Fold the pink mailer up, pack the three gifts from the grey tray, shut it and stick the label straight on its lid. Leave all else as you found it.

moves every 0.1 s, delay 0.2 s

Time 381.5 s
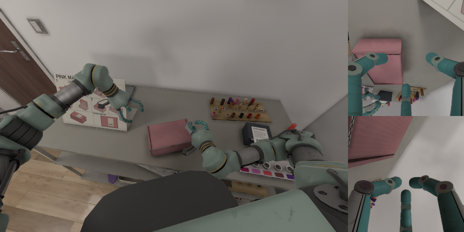C549 R524627345480531593494405530007t500487643i509505641m491505641e605600302 L450622360533594508434517574070t500545647i536479647m463479647e396573294 E487549

Ri507504503 Lt500495500i495503500m504503500
Lt500495500i495503500m504503500
Lt500495500i495503500m505503500
Lt500495500i495503500m505503500
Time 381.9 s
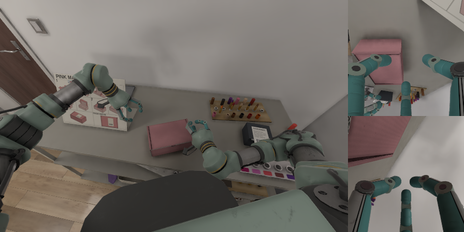C550 R525627346480530593494405529018t500482646i514508645m486508645e605600301 L450622360533594508435517574059t500539647i531482647m468481647e396573294 E487549

Rm499500500 Lt500495500i495503500m505502500 B499498495
Lt500495500i495503500m505503500 B497492484
Lt500495500i495503500m505503500 B494485468
Lt500495500i495503500m505503500 B491477452
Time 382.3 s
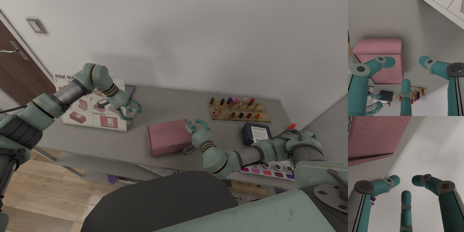C550 R525627346480530593494405529024t500480647i517510646m483510647e605600302 L451622360534594508435517574045t500532647i525486647m474485647e396573293 E487549

Lt500495500i495503500m505503500 B489471438
Lt500495500i495503500m505503500 B487466429
Lt500495500i495503500m505503500 B485465424
Lt500495500i495503500m505503500 B485465423
